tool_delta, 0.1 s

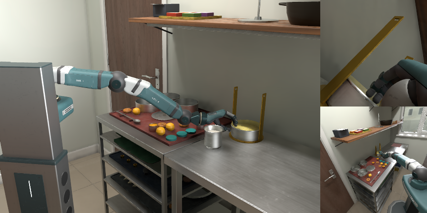R 337 580 1409, 73 68 1, 68 -73 1, 23, tips 15 28 124, 21 66 125, 4 66 125. Base. Camera 636, -1 32 95, 100 2 0

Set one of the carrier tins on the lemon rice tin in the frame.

R500504497500500500499t500502500i500499500m500500500 B500500500
